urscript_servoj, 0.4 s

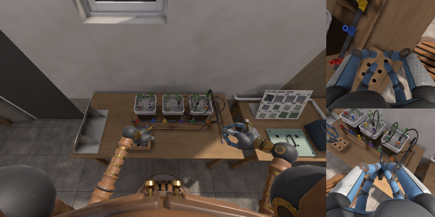R joints -9 -30 46 134 61 -81 79, 424 -375 376, 63 39 -67, 2 -87 -49, 13, tips 0 -11 179, 12 3 179, 3 22 177, -21 -3 177. L joints -31 -19 15 111 14 -73 89, 472 114 147, 28 -25 -93, -32 -94 15, 36, tips 0 28 179, 28 0 179, 0 -27 179, -28 0 179. Torso joints 618. Base. Head 0 57. Camera 101 -1 1117, 54 0 -84, 0 -100 0
servoj([-0.1524, -0.5273, 0.7959, 2.3305, 1.0643, -1.4100, 1.3753]) # right
rq_move(237) # right
set_thumb([0.000, -0.011, 0.179]) # right
set_index([0.012, 0.003, 0.179]) # right
set_middle([0.003, 0.022, 0.177]) # right
set_ring([-0.021, -0.003, 0.177]) # right
servoj([-0.5432, -0.3282, 0.2600, 1.9459, 0.2457, -1.2739, 1.5526]) # left
rq_move(208) # left
set_thumb([0.000, 0.028, 0.179]) # left
set_index([0.028, 0.000, 0.179]) # left
set_middle([0.000, -0.027, 0.179]) # left
set_ring([-0.028, 0.000, 0.179]) # left
set_torso([0.618])
set_base([0.000, 0.000, 0.0000])
set_head([0.0002, 0.9992])

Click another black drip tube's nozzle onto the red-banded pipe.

servoj([-0.2929, -0.4846, 0.7186, 2.3297, 1.0585, -1.5008, 1.3490]) # right
rq_move(255) # right
set_thumb([0.000, -0.002, 0.174]) # right
set_index([-0.003, 0.000, 0.171]) # right
set_middle([0.000, 0.013, 0.172]) # right
set_ring([-0.013, 0.000, 0.173]) # right
servoj([-0.5788, -0.2639, 0.2754, 1.8742, 0.2223, -1.3656, 1.4510]) # left
set_index([0.027, 0.000, 0.179]) # left
set_middle([0.000, -0.028, 0.179]) # left
set_base([0.000, 0.000, 0.0001])
